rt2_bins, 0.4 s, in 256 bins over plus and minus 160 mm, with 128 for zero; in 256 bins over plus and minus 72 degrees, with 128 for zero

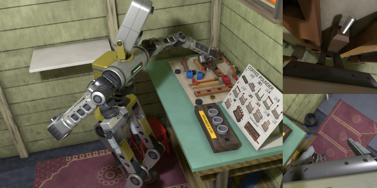R 336 -470 362, 42 0 -91, 0 -100 0, 110. L 203 795 33, -47 57 -68, -77 -64 0, 21. Base. Camera 854 -1163 1162, -44 70 -57, 87 49 -7

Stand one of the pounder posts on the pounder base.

0 128 128 128 128 128 128 0 129 101 167 120 122 128 255 128 128 128
